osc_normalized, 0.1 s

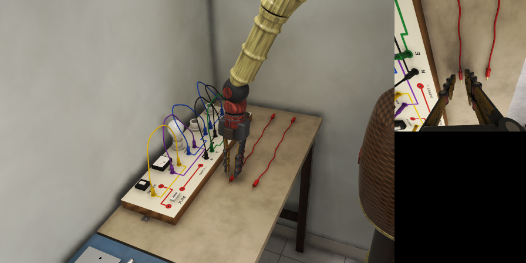R 584 79 45, 1 17 -99, -100 2 -1, 25. Base. Camera 145 1004 878, 43 -71 -55, -88 -46 -9

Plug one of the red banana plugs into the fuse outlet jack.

[-0.002, 0.001, -0.020, -0.001, 0.001, 0.007, 0.62, 0.000, 0.000, 0.000]
